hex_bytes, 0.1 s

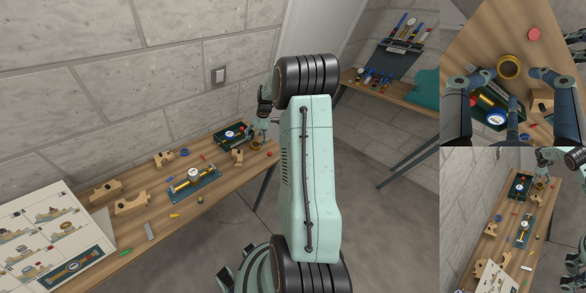R 197 577 606, 0 100 0, -55 0 -83, 63, tips 0 -40 146, 34 19 146, -35 20 147. Base. Camera 655, 0 73 69, 100 0 0

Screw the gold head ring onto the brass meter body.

7F17FA8358027F38068D0800800800800800800800800800800800800
